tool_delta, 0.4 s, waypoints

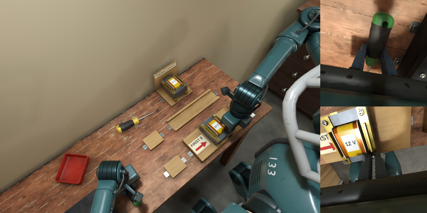R 202 707 346, -3 100 -2, 79 4 61, 8. L -185 773 155, 2 100 0, -79 1 -61, 30. Base. Camera 787, -8 84 54, 100 9 0

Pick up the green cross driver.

R500500501500500500492 L502495446500508491470 B500500500
